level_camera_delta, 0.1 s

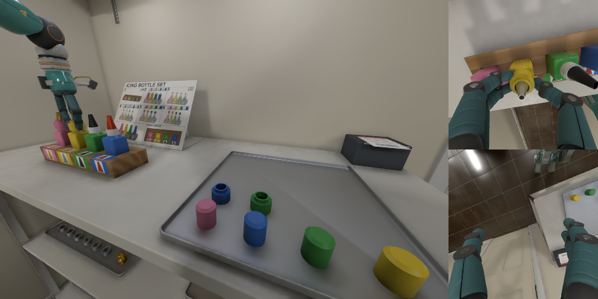R 429 -162 -66, 1 100 0, -78 0 63, 126, tips 0 -75 146, 12 74 147, -12 74 147. L -462 85 466, 1 100 0, 82 0 -58, 28, tips 0 23 145, 12 -23 146, -12 -22 146. Base. Head 39 20. Camera 206, 0 34 94, 100 0 0

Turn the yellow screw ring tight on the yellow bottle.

R500500500i500500500m500500500 L500500500500531500484t500477491i500517494m500518494 B500500500
